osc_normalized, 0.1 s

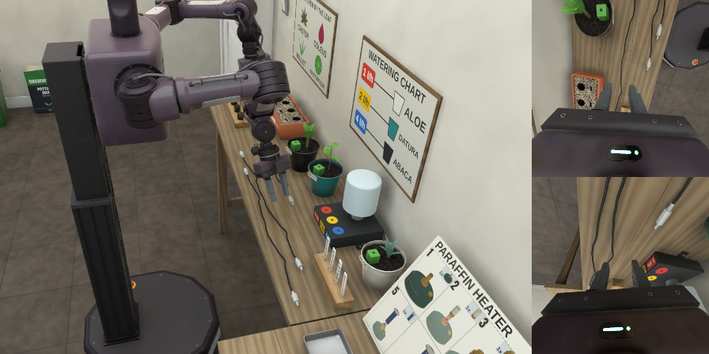R 452 -132 93, 17 -43 -89, 92 39 -1, 40. L 491 300 253, 16 -15 -97, -99 -5 -16, 30. Base. Camera 82 -1251 1000, 23 78 -58, 97 -26 3

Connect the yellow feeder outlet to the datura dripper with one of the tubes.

[0.008, 0.089, 0.008, -0.002, -0.007, 0.031, 0.28, 0.012, 0.045, -0.081, 0.094, 0.009, -0.047, 0.45, 0.000, 0.000, 0.000]
